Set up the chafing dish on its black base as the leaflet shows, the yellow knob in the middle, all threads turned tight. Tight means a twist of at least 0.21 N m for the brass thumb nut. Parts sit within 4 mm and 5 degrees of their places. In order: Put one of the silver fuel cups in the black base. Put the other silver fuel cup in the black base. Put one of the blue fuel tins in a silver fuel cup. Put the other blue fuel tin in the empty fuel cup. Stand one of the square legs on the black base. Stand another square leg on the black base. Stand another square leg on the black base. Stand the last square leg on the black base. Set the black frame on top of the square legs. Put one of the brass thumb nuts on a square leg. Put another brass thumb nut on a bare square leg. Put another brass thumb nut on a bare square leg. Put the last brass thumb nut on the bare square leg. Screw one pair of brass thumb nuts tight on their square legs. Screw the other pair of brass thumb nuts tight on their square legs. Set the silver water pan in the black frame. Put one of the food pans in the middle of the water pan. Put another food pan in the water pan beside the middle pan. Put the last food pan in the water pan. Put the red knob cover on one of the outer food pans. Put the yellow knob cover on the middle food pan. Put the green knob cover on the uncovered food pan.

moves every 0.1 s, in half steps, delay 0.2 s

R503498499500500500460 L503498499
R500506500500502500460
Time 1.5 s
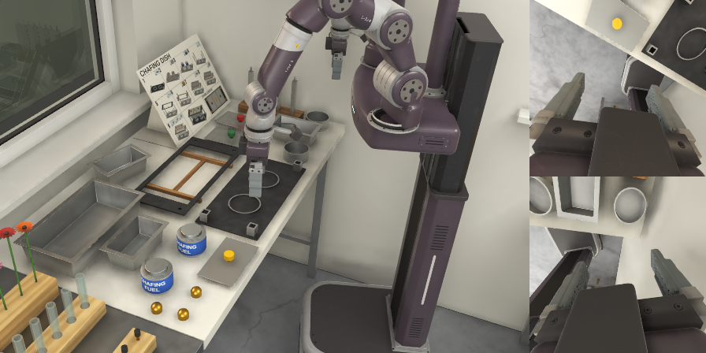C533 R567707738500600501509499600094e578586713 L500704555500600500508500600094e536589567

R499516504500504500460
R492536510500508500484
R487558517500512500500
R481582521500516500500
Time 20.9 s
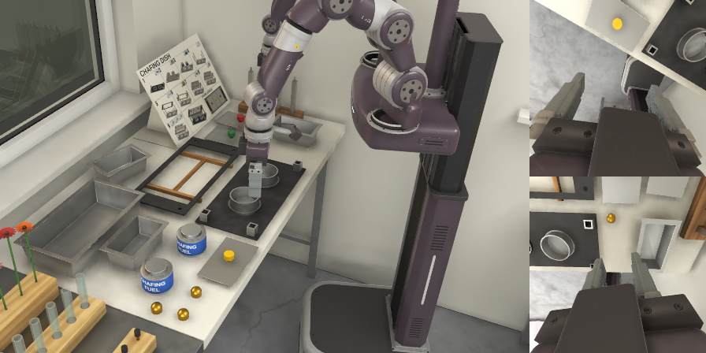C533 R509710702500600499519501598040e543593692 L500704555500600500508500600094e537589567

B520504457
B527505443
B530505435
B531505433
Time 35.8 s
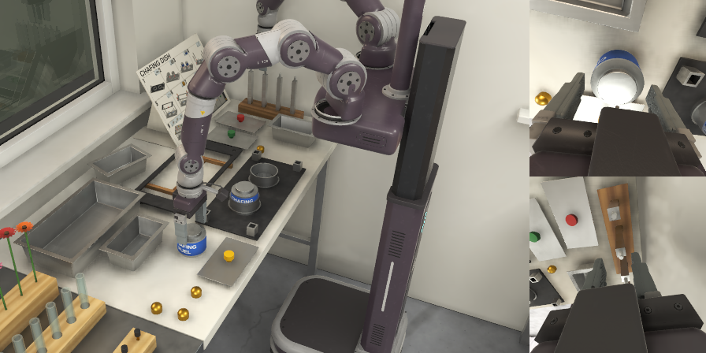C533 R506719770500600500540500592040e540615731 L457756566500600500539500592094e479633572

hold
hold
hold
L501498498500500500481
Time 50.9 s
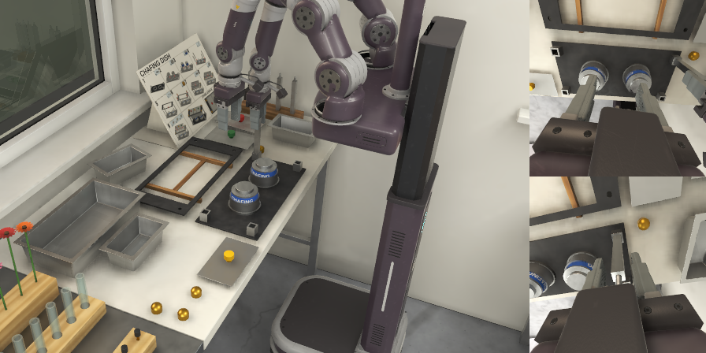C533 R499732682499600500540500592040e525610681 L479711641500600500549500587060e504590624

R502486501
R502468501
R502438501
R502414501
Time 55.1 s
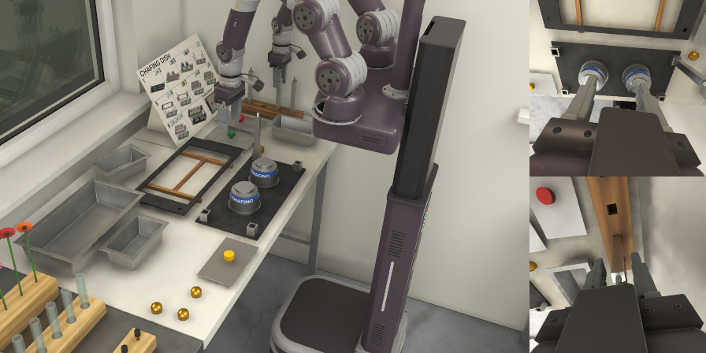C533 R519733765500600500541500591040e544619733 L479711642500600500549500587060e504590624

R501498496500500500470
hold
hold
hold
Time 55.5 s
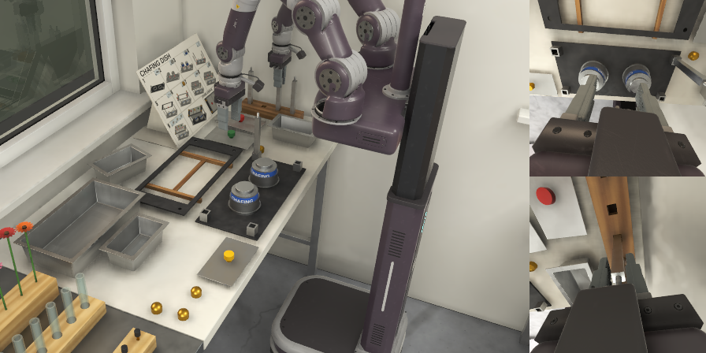C533 R519733765500600500541500591017e544619733 L479711642500600500549500587060e504590624

R503492499
R501482498500500500493
R501464498
R501448498
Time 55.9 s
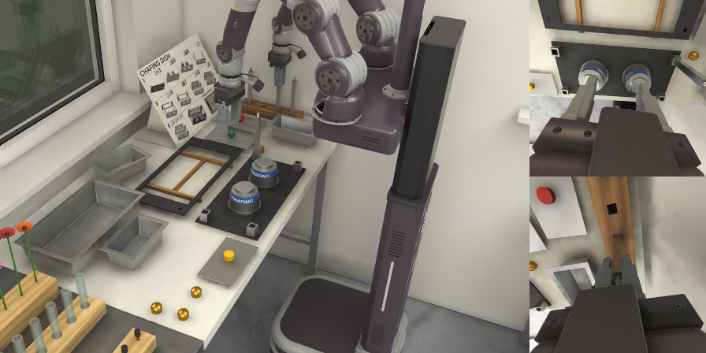C533 R519732765500600500541500591016e544618733 L479711642500600500549500587060e504590624

R501436492
R502430484
R503432458
R505440425501500498500
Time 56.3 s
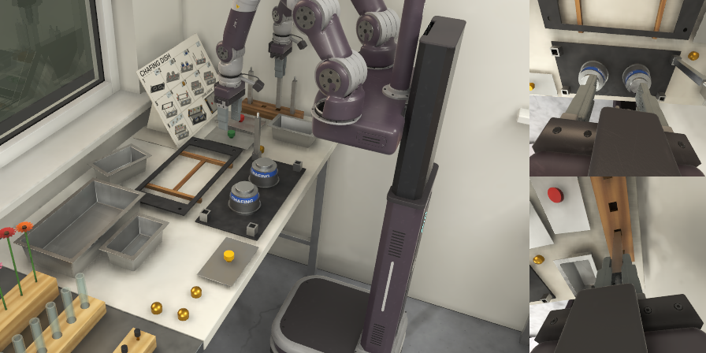C533 R519720764500600500540500591016e547609730 L479711642500600500549500587060e504590624

R508452396
R509466375
R510480367
R509492364
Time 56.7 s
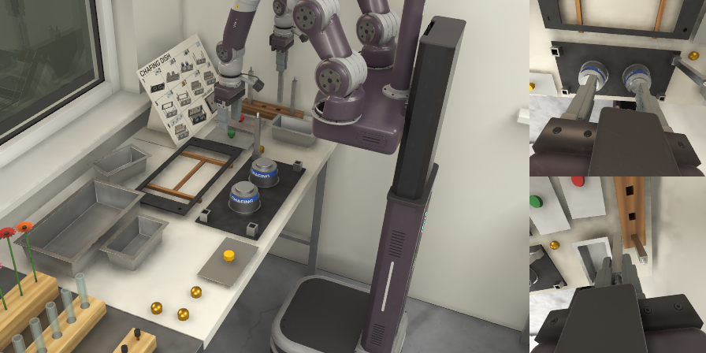C533 R520711749500600501541499591016e548598720 L479711642500600500549500587060e504590624

R511502365
R511508365497498501500
R511514365
R509522369
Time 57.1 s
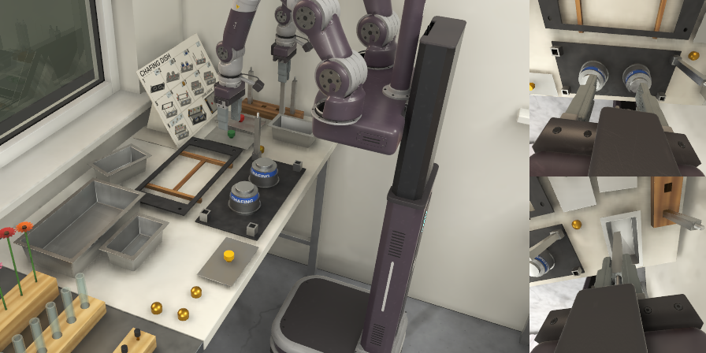C533 R521711718500600501540499592016e547590702 L479711641500600500549500587060e504590624

R511530382
R509538403
R509536433
R503532463
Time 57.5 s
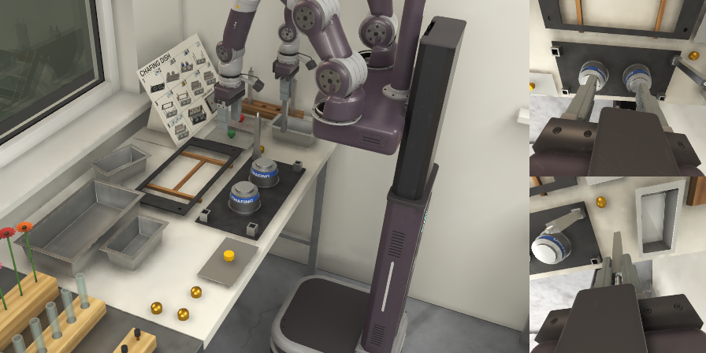C533 R522716696500600501540499592016e543591691 L479711641500600500549500587060e504590624

R502520484
R504510495
hold
hold
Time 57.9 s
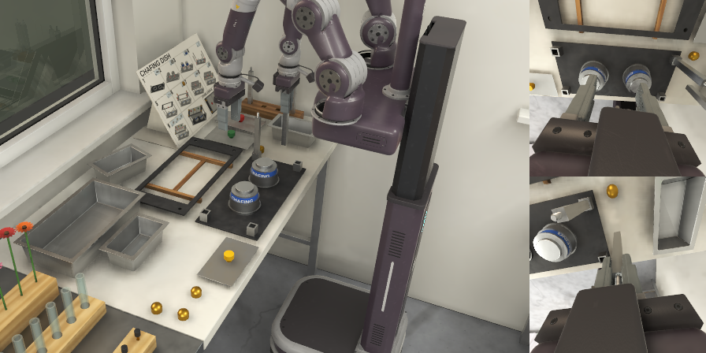C533 R522722689500600500540500592016e538596686 L479711641500600500549500587060e504590624

R501498498
B497503500
B487510500
B475521500
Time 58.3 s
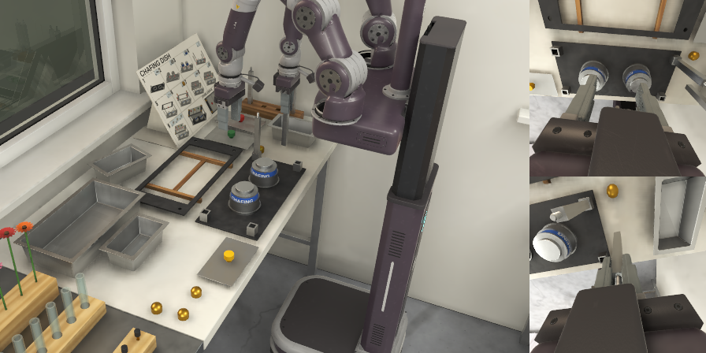C533 R523722688500600500540500592016e538596686 L479711641500600500549500587060e504590623

B465528500
B463530500
B468526500
B479518500
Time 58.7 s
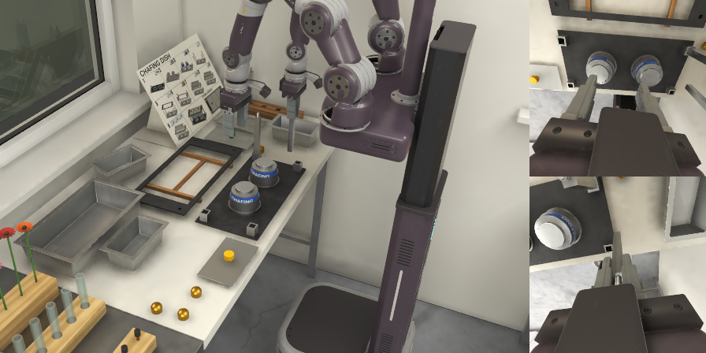C533 R531721674500600500540500592016e546596671 L487710626500600500549500587060e512590609

hold
hold
hold
hold
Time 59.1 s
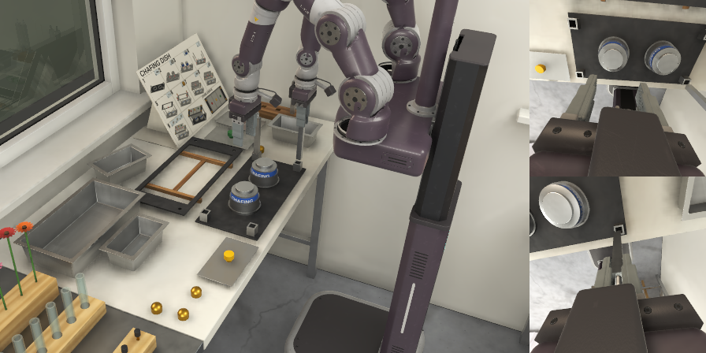C533 R533722667500600500540500592016e549597665 L490711620500600500549500587060e515590603

hold
hold
hold
hold
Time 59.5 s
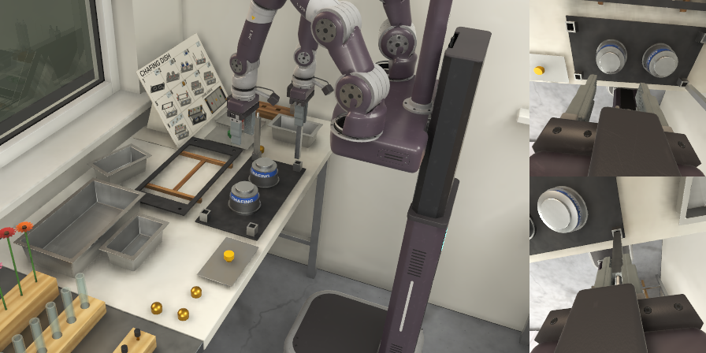C533 R533722668500600500540500592016e549596665 L490710620500600500549500587060e515590603

hold
hold
hold
R503500497
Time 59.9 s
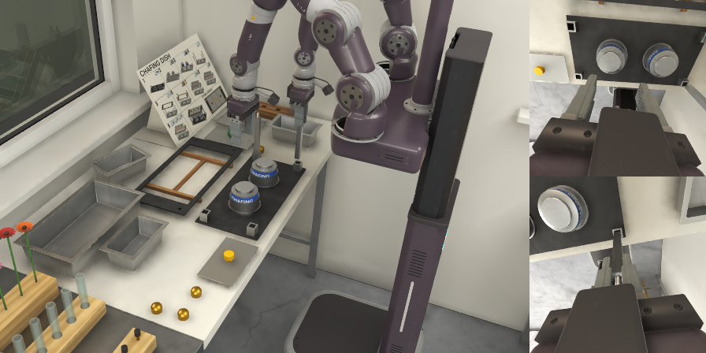C533 R533722668500600500540500592016e549596665 L489711621500600500549500587060e515590603

R503504499
R504508500
R504508501
R503508499
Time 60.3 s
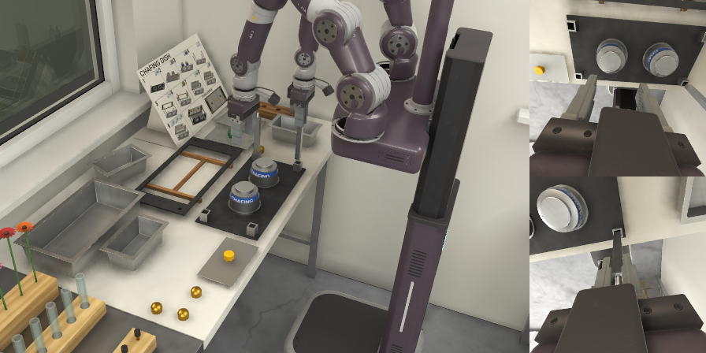C533 R533723668500600500540500592016e548597665 L489711621500600500549500587060e515590603

R503508499
R503510499
R503510499
R503508499
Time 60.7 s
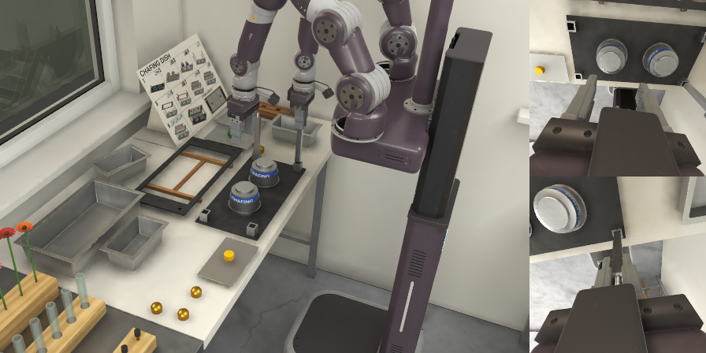C533 R533725668500600500540500592016e547599666 L489711621500600500549500587060e515590603

R502508501
R502510501e502512501 Le499500502
R502510501e502514501
R502508501e504512500 Le499502502
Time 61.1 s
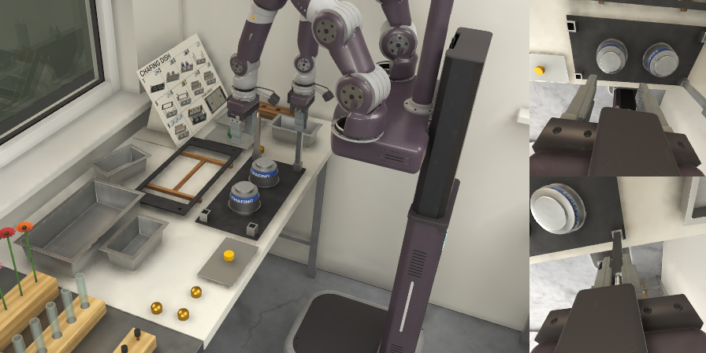C533 R534727668500600500540500592016e546602666 L489711621500600500549500587060e515590603

R500508500e502512501
R500508500e503512499 Le499502502
R503510499e503512499 Le499500504
R503508499e497510501
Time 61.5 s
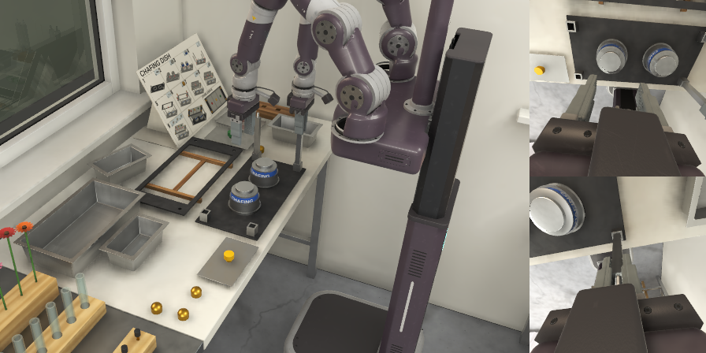C533 R533730668500600500540500592016e547604666 L489711621500600500549500587060e515590603

R503508499e495510502
R500508500e500510500 Le499500502
R500508500500500500524e502510501
Re502506501
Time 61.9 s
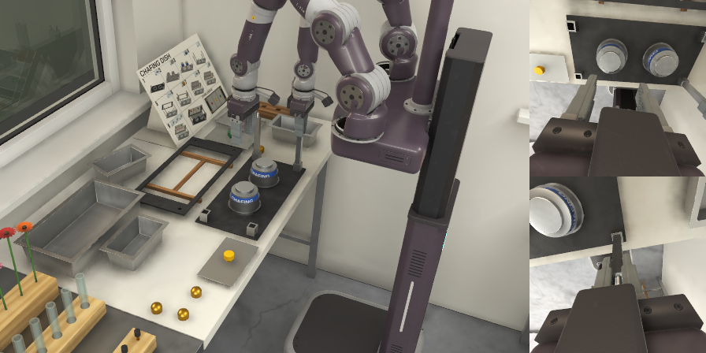C533 R533732668500600500540500592016e546606666 L489711621500600500549500587060e514590603

R504500500
hold
hold
hold
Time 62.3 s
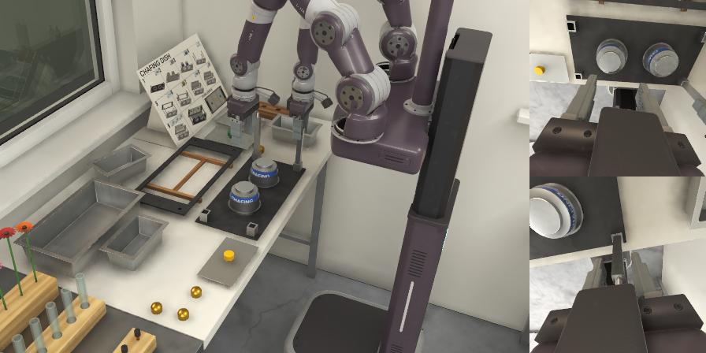C533 R533733668500600500540500592040e547607666 L489711621500600500549500587060e515590603

hold
hold
hold
hold
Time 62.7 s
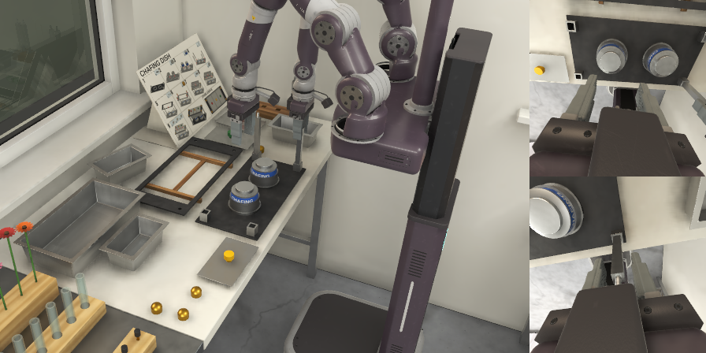C533 R533733668500600500540500592040e547607666 L489711621500600500549500587060e514590603

hold
hold
hold
hold
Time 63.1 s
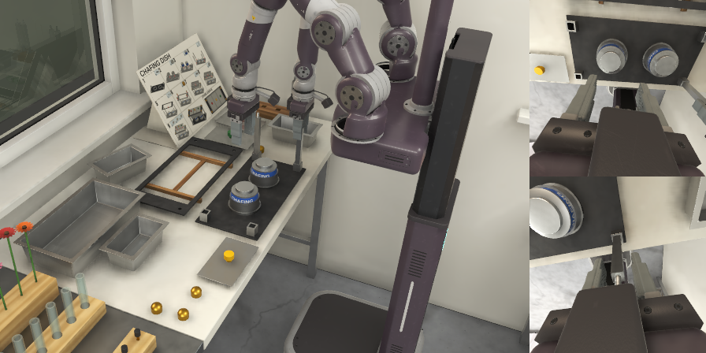C533 R534733668500600500540500592040e547607666 L489711621500600500549500587060e514590603

hold
hold
hold
R502488501 L501498487500498500500
R502472501 L496498471500494500500
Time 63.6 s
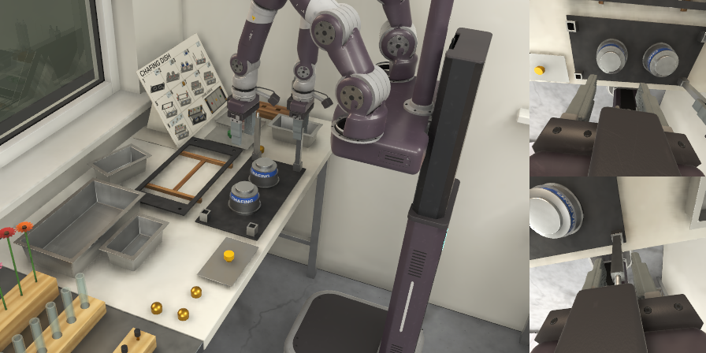C533 R534733668500600500540500592040e547607666 L489711621500600500549500587060e515590603

R503444499 L494498444500490500500
R503424499 L493500418500486500500
R501412509 L493500395500480500500
R501414526 L498498377500476500500
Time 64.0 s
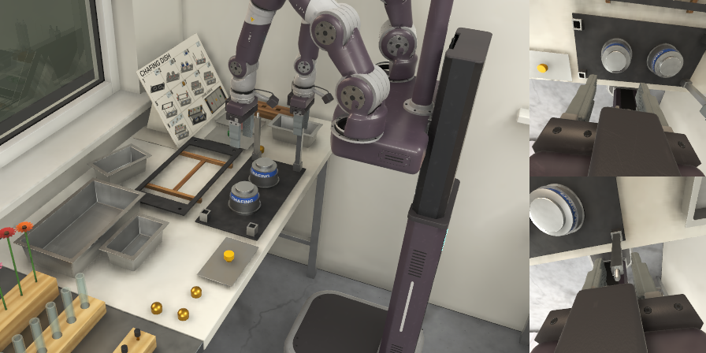C533 R534725668500600500540500592040e552598665 L488711613500600500545500590060e512589597

R501430560 L504498371499474502500
R497450591 L511498369497474501500
R497470614 L523500372498472499500
R498486623 L533498375498472499500
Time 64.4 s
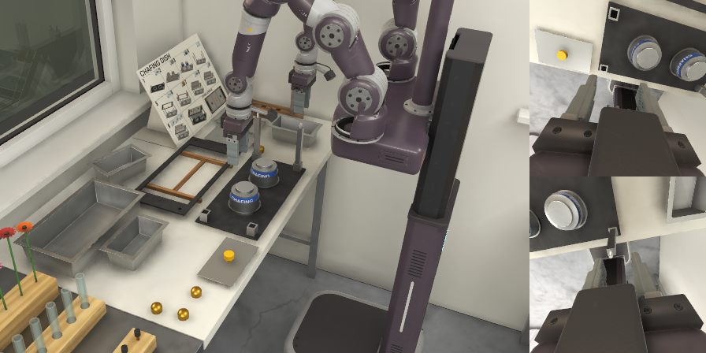C533 R534709677499600499540501592040e562588670 L487711588500600501529499596060e510587580

R500500629 L544498378498472499500
R500508629 L554498380497472501500
R500514629 L566500384497472501500
R498518628503502499500 L575500392496472499500
